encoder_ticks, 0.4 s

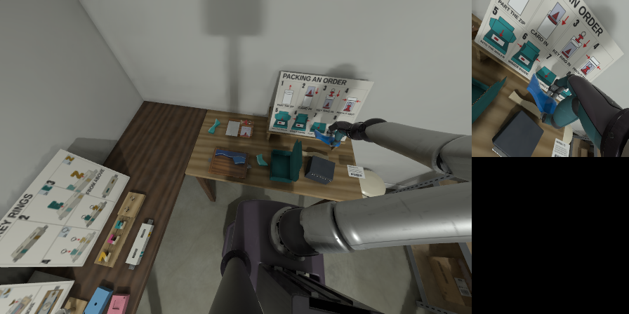R joints 74 37 52 112 -37 14 -4, 499 -199 1025, -1 -2 -100, 100 1 -1, 37, tips 15 19 124, 23 72 125, 6 72 125, -10 42 56, -22 42 51. Torso joints 765. Base. Camera 5 164 1632, 47 8 -88, 18 -98 0
2888,2473,2638,3318,1629,2205,2006,37,15,19,124,23,72,125,6,72,125,-10,42,56,-22,42,51,765,0,0,2048

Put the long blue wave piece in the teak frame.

3001,2667,2906,3321,1592,2412,1699,22,16,37,121,23,63,123,6,62,122,-10,42,56,-21,41,51,766,0,0,2048
